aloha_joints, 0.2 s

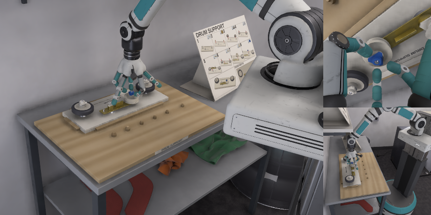R joints 23 60 82 -1 38 1, 615 -236 75, -1 -1 -100, 92 -39 -1, 36, tips 0 -26 133, 112 -36 130, 15 21 133, -16 21 133, -112 -37 130. Torso joints 858. Base. Camera 43 900 748, 32 -81 -50, -91 -40 7
[0.397, 1.055, 1.431, -0.023, 0.662, 0.018, 0.23, 0.000, -0.026, 0.133, 0.112, -0.036, 0.130, 0.015, 0.021, 0.133, -0.016, 0.021, 0.133, -0.112, -0.037, 0.130, 0.858, 0.000, 0.000, 0.000]

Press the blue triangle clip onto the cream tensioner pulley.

[0.400, 0.963, 1.570, -0.012, 0.538, 0.007, 0.23, 0.000, -0.025, 0.132, 0.113, -0.037, 0.129, 0.016, 0.021, 0.133, -0.016, 0.021, 0.133, -0.113, -0.037, 0.129, 0.858, 0.000, 0.000, 0.000]
